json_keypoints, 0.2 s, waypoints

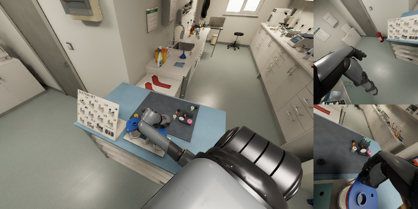R 440 -362 168, 0 0 -100, -9 -100 0, 18, tips 15 29 123, 25 64 125, 6 63 124, -14 43 56. L 371 482 600, 0 0 -100, -100 0 0, 96, tips 17 13 122, 29 -106 123, 6 -107 125, -18 -107 121. Base. Head -38 45. Camera 114 -50 826, 56 -44 -71, -62 -79 0
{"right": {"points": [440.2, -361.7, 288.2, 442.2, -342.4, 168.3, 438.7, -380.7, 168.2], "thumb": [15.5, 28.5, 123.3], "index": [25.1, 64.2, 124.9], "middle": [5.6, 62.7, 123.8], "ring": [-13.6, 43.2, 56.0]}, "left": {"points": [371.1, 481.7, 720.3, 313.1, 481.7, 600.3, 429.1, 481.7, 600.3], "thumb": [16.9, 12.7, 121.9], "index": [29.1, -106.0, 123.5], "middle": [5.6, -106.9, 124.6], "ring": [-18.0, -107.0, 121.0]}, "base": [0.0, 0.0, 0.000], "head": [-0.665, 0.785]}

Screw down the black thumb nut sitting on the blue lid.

{"right": {"points": [440.7, -361.3, 288.3, 441.9, -349.8, 168.3, 439.9, -373.1, 168.3], "thumb": [19.5, 42.5, 119.3], "index": [24.2, 54.7, 122.2], "middle": [5.6, 58.7, 121.8], "ring": [-13.4, 43.4, 56.0]}, "left": {"points": [371.2, 481.0, 720.6, 313.2, 481.0, 600.6, 429.2, 481.0, 600.6]}, "base": [-0.1, 0.0, 0.001], "head": [-0.649, 0.786]}
